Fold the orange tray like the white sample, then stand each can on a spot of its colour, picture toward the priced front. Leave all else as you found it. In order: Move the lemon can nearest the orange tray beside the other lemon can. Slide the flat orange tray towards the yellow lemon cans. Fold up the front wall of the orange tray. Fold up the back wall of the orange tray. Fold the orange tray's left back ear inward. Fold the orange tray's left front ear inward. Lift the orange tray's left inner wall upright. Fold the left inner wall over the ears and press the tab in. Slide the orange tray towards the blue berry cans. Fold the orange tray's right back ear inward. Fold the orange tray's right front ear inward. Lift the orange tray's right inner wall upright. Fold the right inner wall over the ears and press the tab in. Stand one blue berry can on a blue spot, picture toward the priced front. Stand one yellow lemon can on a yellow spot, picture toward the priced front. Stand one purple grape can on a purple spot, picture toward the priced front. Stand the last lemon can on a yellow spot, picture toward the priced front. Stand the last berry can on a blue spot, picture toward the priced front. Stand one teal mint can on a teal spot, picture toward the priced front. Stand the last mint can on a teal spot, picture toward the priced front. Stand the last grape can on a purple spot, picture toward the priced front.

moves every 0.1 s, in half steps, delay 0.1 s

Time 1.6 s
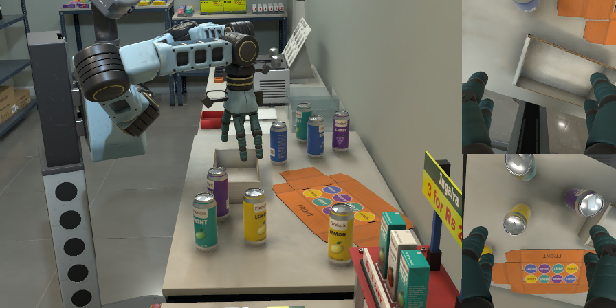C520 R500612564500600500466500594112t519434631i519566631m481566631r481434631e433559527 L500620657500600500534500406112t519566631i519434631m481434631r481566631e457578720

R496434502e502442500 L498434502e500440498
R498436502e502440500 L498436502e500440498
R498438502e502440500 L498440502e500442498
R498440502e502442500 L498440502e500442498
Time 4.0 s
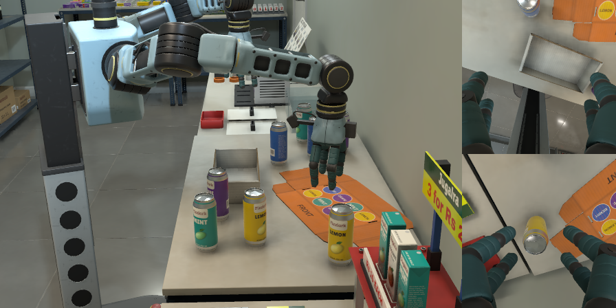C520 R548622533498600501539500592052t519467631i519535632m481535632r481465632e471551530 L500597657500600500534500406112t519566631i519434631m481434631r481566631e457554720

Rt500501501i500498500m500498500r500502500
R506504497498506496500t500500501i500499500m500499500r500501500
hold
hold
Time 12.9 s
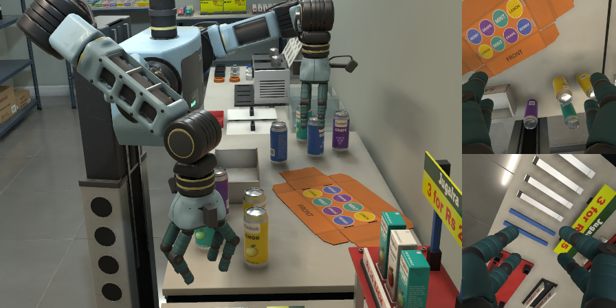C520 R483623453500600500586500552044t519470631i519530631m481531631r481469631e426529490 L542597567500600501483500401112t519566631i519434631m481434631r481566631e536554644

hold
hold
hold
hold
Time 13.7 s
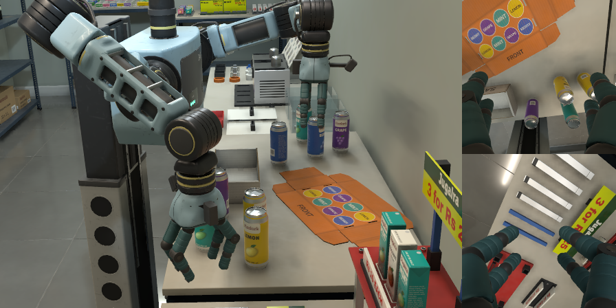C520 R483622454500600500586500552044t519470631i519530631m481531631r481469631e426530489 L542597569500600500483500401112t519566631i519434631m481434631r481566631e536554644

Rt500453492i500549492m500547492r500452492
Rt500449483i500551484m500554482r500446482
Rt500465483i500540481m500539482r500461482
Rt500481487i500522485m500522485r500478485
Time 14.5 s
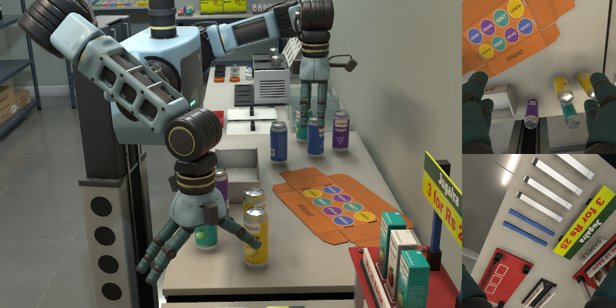C520 R483623454500600500586500552112t519407614i519591615m481594613r481406614e426530489 L542597568500600500483500401112t519566631i519434631m481434631r481566631e536554644

hold
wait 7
Re485520489
Re467544481
Re452568472
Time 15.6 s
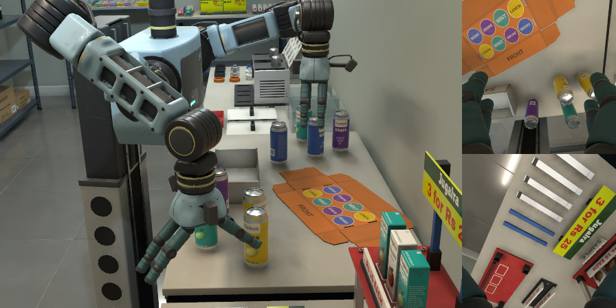C520 R483622454500600500586500552112t519406613i519591616m481595613r481406613e426530489 L542597568500600500483500401112t519566631i519434631m481434631r481566631e536554644

Re450582470
Re452586472
Re460590473
Re468592475
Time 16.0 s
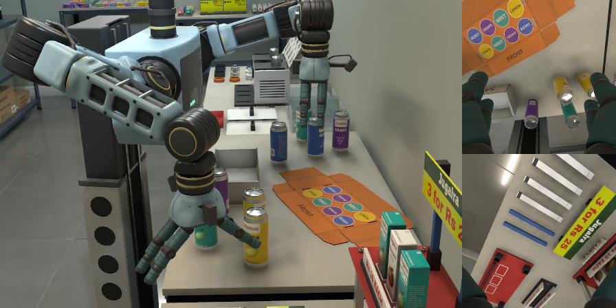C520 R483623454500600500586499552112t519406613i519591616m481595613r481406613e418541485 L542597568500600500483500401112t519566631i519434631m481434631r481566631e536554644

Re474592478
Re482590480
Re487588483
Re493584485
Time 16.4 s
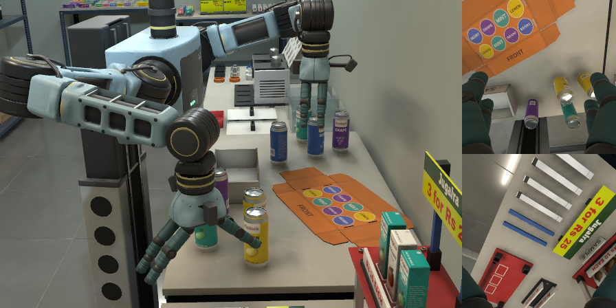C520 R483623454500600500586500552112t519406613i519591616m481595613r481406613e413555482 L542597568500600500483500401112t519566631i519434631m481434631r481566631e536554644

R505500508500498500500t500507505i500493504m500493505r500507505e497576488 L495504508500494500500t500494500i500506500m500506500r500494500
R533500541500486500500t500513509i500487509m500486509r500513509e520556480 L478524528500460500500t500488500i500512500m500512500r500488500
R568502580500472500500t500513508i500487508m500488507r500513508 L457550555500420500500t500488500i500512500m500512500r500488500
R597502610498462500500t500512507i500488507m500489506r500513508 L440570575500386500500t500489500i500511500m500511500r500489500
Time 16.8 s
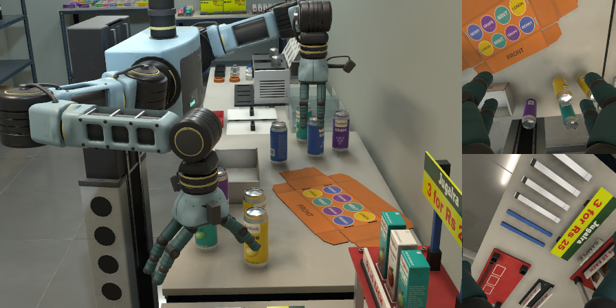C520 R485623456500600500584499554112t519416620i519583621m481586619r481414619e412567480 L540598570500600500492500400099t519557631i519442631m481442631r481558631e536555645

R614504624500458500500t500510506i500491505m500489506r500511507 L432582589500370500500t500489500i500511500m500511500r500489500
R622504625500458500500t500512508i500487507m500489507r500512508 L428584592500364502500t500489495i500511497m500511497r500489497
R622504623500458500500t500511506m500489507r500512507 L426586592500362502500t500489488i500511491m500511491r500489491
R616504630500460498500t500505502i500497502m500490505r500506503 L424586590500362502500t500484482i500514485m500514485r500486485
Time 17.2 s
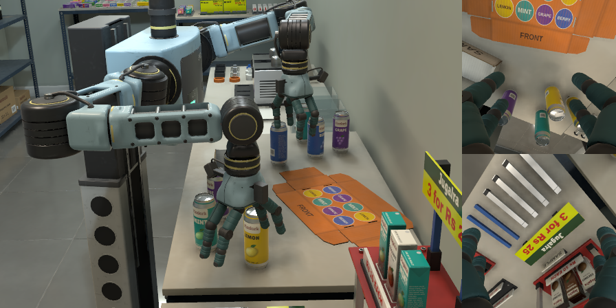C520 R503623474499600499570501571112t519430629i519570629m481573627r481428628e424569473 L531611583501600499556499417071t519543629i519455630m481455630r481545630e537557658

R607504639502460498500t500505501i500497501m500496502r500506502 L426586590500364502500t500486485i500515483m500515483r500485483
R596504648502462498500i500497501m500497502r500504501 L431588585500374502500t500490490i500512487m500512487r500488487
R586504654502462498500t500502501i500497501m500497501 L437586577500388502500t500491495i500509491m500509491r500491491e490520553
R573504659500462498500e646520510 L455564554502422502500t500491497i500508495m500508495r500491495
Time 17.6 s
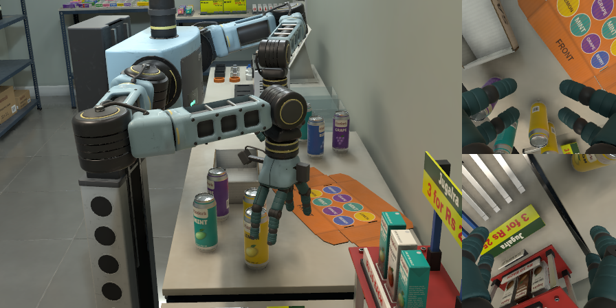C520 R520624495499600499554501584112t519436631i519565631m481567630r481435630e446573468 L520624596501600499596499473039t519526611i519472613m481472613r481528613e536560670

R563506664500460498500e646514524 L473538530t500497498i500509497m500509497r500491497
R550504669500460498500 L487514513500482502500t500499499i500502499m500502499r500498499
R542504670502458500500 L494504505500494502500t500494498i500504497m500504497r500497497
R540504672502456500500 Lt500497501i500503500m500503500r500497500
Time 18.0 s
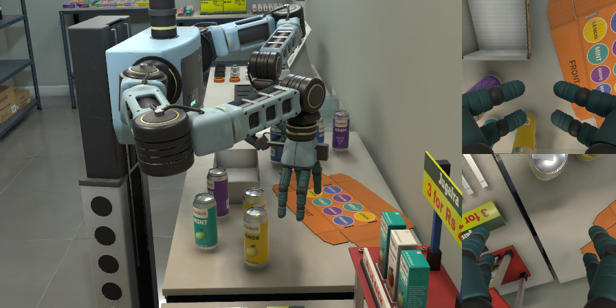C520 R530625519500600499535501594112t519436631i519564631m481564631r481435631e469576471 L516631601500600500600500499026t519521609i519479609m481479609r481521609e535562674

R542506670502456500500 L498500502t500498499i500507497m500507497r500493497
R554506665502456498500 Lt500501501i500502501m500502501r500498501
R567506660502456498500
R577506657502456498500e618500622
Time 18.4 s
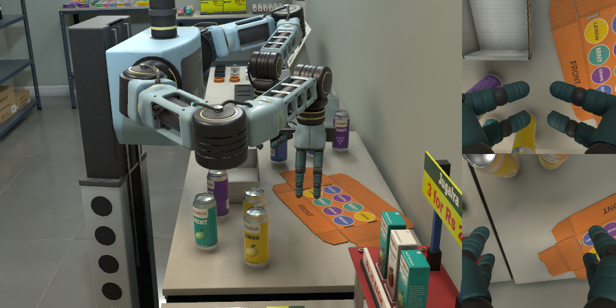C520 R538626545500600499512501599112t519436631i519564631m481564631r481435631e491578482 L516631601500600500600500500018t519518609i519483608m481483608r481517608e535562674

R583506655502456500500
R586506654502458498500
R586506654502458498500
R584514651502456498500
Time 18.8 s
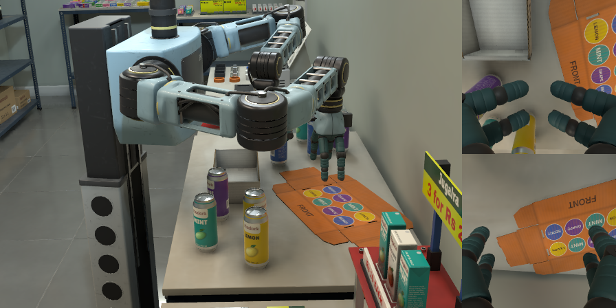C520 R551627568499600499489501599112t519436631i519564631m481564631r481435631e509578502 L516631601500600500600500500020t519518609i519482609m481482609r481518609e535562674

R580524643502456498500
R563552614502466496500
R544578578502478496500
R523602540
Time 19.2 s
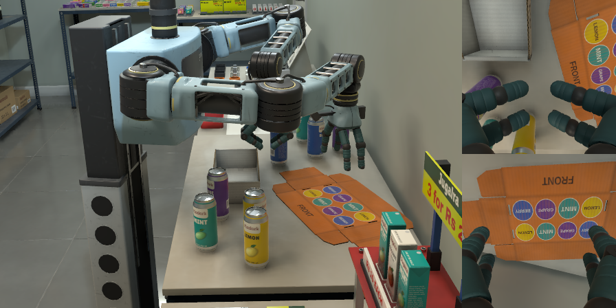C520 R563632589499600499468501595112t519436631i519564631m481564631r481435631e518578526 L516631601500600500600500500020t519518609i519482609m481482609r481518609e535562674

R511608515
R504584502 L498498498
hold
hold
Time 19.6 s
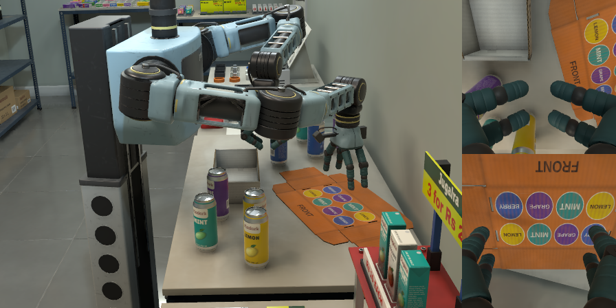C520 R565647593499600499465500594112t519436631i519564631m481564631r481435631e518585533 L516631601500600500600500500020t519518609i519482609m481482609r481518609e535562674

hold
hold
hold
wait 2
R498500496
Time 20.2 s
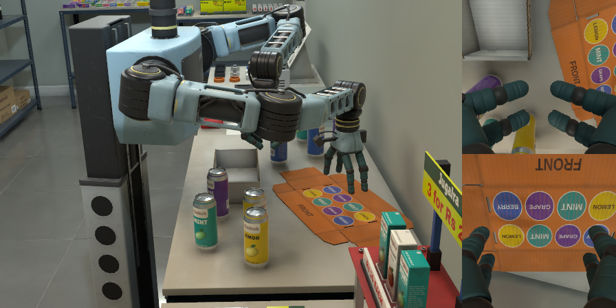C520 R566648593500600500466500594112t519436631i519564631m481564631r481435631e518586533 L516631601500600500600500500020t519518609i519482609m481482609r481518609e535562674

R499500494 L496500498
hold
R498500496
hold
hold
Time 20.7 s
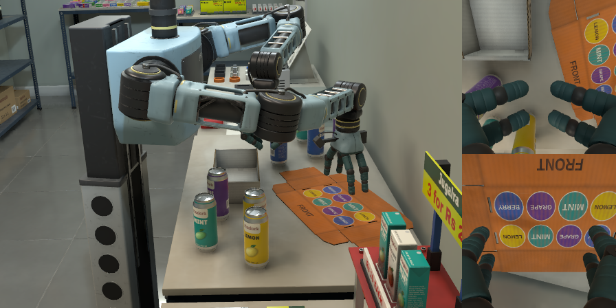C520 R566648592500600500466500594112t519436631i519564631m481564631r481435631e518586533 L516631601500600500600500500020t519518609i519482609m481482609r481518609e535562674

R498544496
R500584494500502500500
R501602492
R500590494
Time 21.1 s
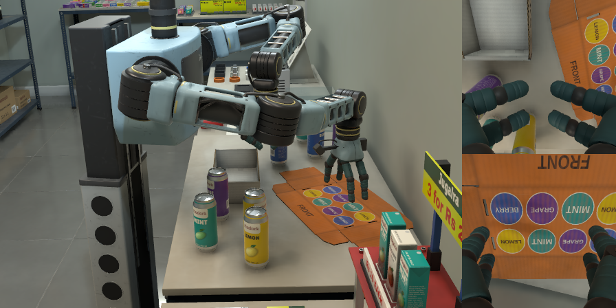C520 R566656592500600500466500594112t519436631i519564631m481564631r481435631e517588533 L516631601500600500600500500020t519518609i519482609m481482609r481518609e535562674

R498564496
R496542498
R496526500
R497518494500502498500 L500498500
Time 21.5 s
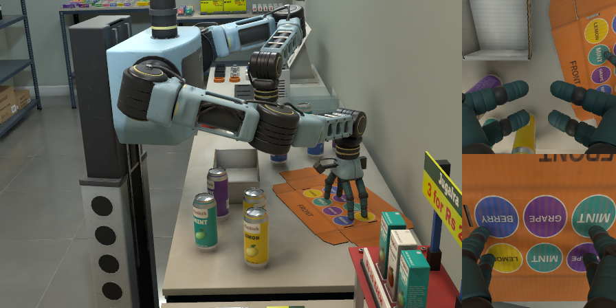C520 R566666591500600500466500594112t519436631i519564631m481564631r481435631e516594536 L516631601500600500600500500020t519518609i519482609m481482609r481518609e535562674

R488510477500510498500 L512498499
R476506454500518500500 L526498498
R465504435500524500500 L536500497
R460504422500526500500 L543500496
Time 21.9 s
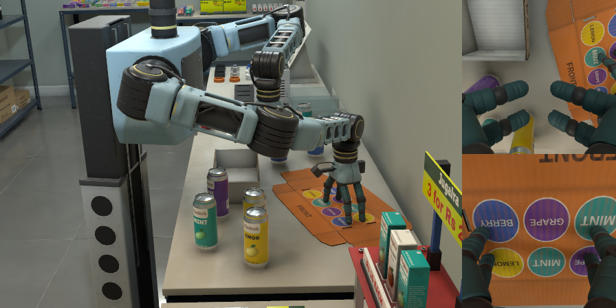C520 R564667588500600500471500596112t518436631i519566630m481566630r481435631e516594533 L518630601500600499600500500020t519518609i519482609m481482609r481518609e535562674

R458504420500528500500m500498501r500501501 L545500496
R459504418500530502500i500497501m500497501 L544500498
R458504420500530502500 L544498498
R458504420500530502500i500496501 L544498498
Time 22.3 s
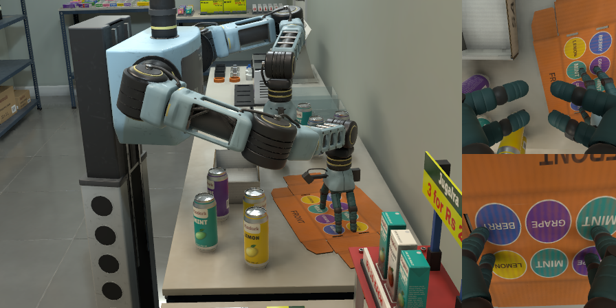C520 R559667577501600500485500599112t518436631i519566630m481566630r481436631e513595519 L525631601499600500600501500020t519518609i519482609m481482609r481518609e534563676

R456504420500530502500i500496502m500497502 L544498498500502498500
R458504424500528502500i500496502m500497502 L544500498
R469504443500522502500i500496502 L532500497
R479504464i500495502m500496502
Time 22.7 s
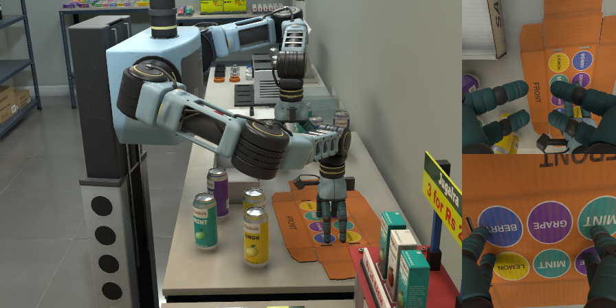C520 R553667565501600500500500600112t518436631i519565631m481566631r481436631e509594507 L532631601500600500600500499020t519518609i519482609m481482609r481518609e534563676

R489504483t501501500
Rm500495501
Ri500495501r500501500
hold
R500502498t500507500i500492500m500493500r500506499 L494504496500500498500
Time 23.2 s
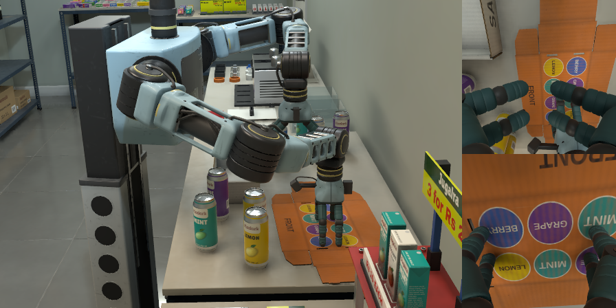C520 R551667563500600500504500600112t519436631i519564631m481564631r481436631e506594503 L534631600500600500600500499020t519518609i519482609m481482609r481518609e534564676

R512490501500498500500t500513500i500487500m500487500r500512500 L482530474501498486500
R532478507500496500500t500513500r500512500 L468562447502496474500
R565476515500492500500t500506500i500489500m500488500r500512500 L458586426501496464500
R594478524500490500500t500505500i500495500m500495500r500505500 L453598416500494458500e524526357
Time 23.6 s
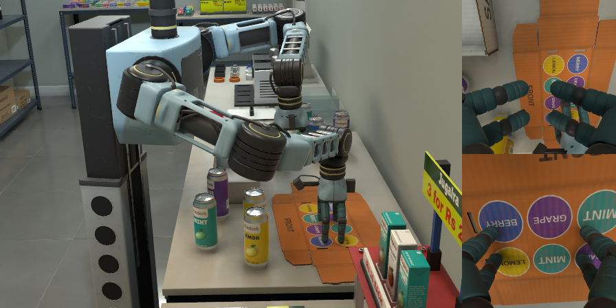C520 R554666563500600500503500600088t519449631i519553631m481553631r481446631e507594504 L532636596508600501600492500020t519518609i519482609m481482609r481518609e536564672

R614486530500488500500t500502500i500499500m500499500 L449602413500496456500
R618490534500488498500t500510501i500489501m500489501r500511501 L447604413498496456500
R588504525500490498500t500501500i500499500m500499500r500501500 L447604413498496456500
R553516516i500500499m500499500r500500499 L451600418498496458500
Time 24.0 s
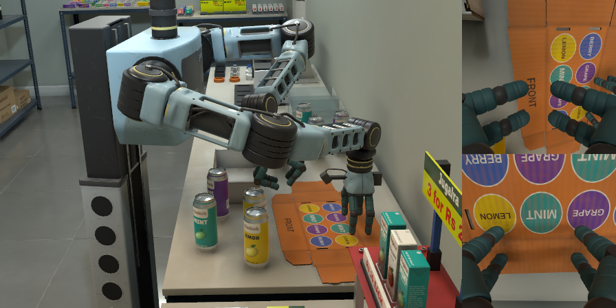C520 R571664567499600500497500600075t519455631i519546632m481546632r481454631e513593516 L525652583530595502595470502020t519518609i519482609m481482609r481518609e539569649

R521522508i500503500r500497500 L465588439499496468500
R506522502i500501500m500502500 L483570464
R500520502 L495546486
R500518502
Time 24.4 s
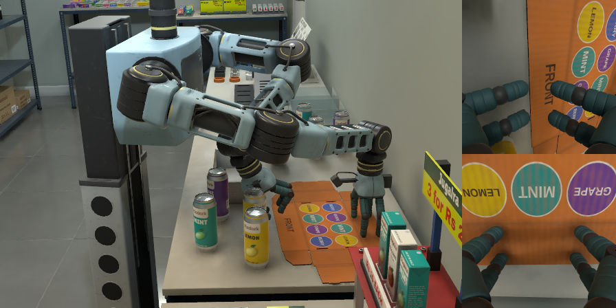C520 R575667568499600500495500600080t519452631i519548631m481547631r481452631e515594525 L520665574545589503589455504020t519518609i519482609m481482609r481518609e534579629

R500518502
Rr500501500
R500518500m500502500
Ri500501500
Rt499500501m500503500
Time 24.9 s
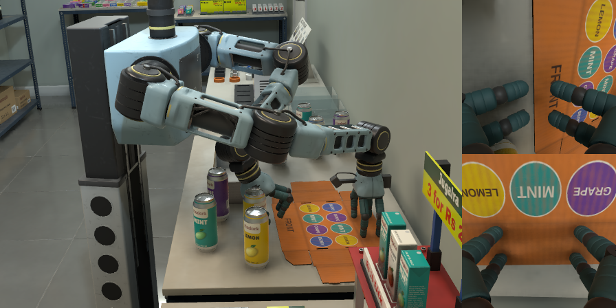C520 R575667568500600500495500600080t519452631i519548631m481547631r481451631e515594525 L520667574545589502589455504020t519518609i519482609m481482609r481518609e534581627

hold
Rr500502500
hold
Rm500504499 L504500502
Rm500504500
